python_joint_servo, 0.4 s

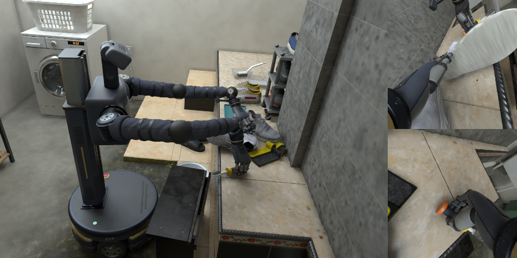R joints 106 31 -118 72 85 -83 106, 650 -275 697, -8 19 -98, 39 -90 -21, 20, tips 16 30 124, 21 66 125, 4 65 125, -12 63 121, -28 63 109. L joints 78 10 -55 36 95 -69 -56, 720 36 712, 6 -19 -98, -32 93 -20, 30, tips 56 -104 74, 27 -144 96, 4 -153 102, -18 -145 97, -40 -123 85. Torso joints 400. Base. Camera 270 -1307 1564, 12 84 -53, 99 -11 6
right.servo_j([1.853, 0.550, -2.052, 1.252, 1.483, -1.448, 1.846])
right.gripper.move(0.020)
right.move_thumb(0.016, 0.030, 0.124)
right.move_index(0.021, 0.066, 0.125)
right.move_middle(0.004, 0.065, 0.125)
right.move_ring(-0.012, 0.063, 0.121)
right.move_little(-0.028, 0.063, 0.109)
left.servo_j([1.367, 0.173, -0.963, 0.632, 1.665, -1.197, -0.969])
left.gripper.move(0.030)
left.move_thumb(0.056, -0.104, 0.074)
left.move_index(0.027, -0.144, 0.096)
left.move_middle(0.004, -0.153, 0.102)
left.move_ring(-0.018, -0.145, 0.097)
left.move_little(-0.040, -0.123, 0.085)
torso.move(0.400)
base.move(0.000, 0.000, 0.000)

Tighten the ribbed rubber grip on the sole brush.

right.servo_j([1.897, 0.644, -2.083, 1.440, 1.338, -1.265, 1.566])
right.gripper.move(0.006)
right.move_thumb(0.015, 0.040, 0.121)
right.move_index(0.020, 0.059, 0.123)
right.move_middle(0.004, 0.062, 0.124)
right.move_ring(-0.012, 0.061, 0.121)
left.servo_j([1.369, 0.170, -0.965, 0.629, 1.663, -1.198, -0.969])
left.gripper.move(0.028)
left.move_thumb(0.056, -0.104, 0.075)
left.move_index(0.026, -0.143, 0.097)
left.move_middle(0.004, -0.154, 0.102)
left.move_little(-0.040, -0.122, 0.085)
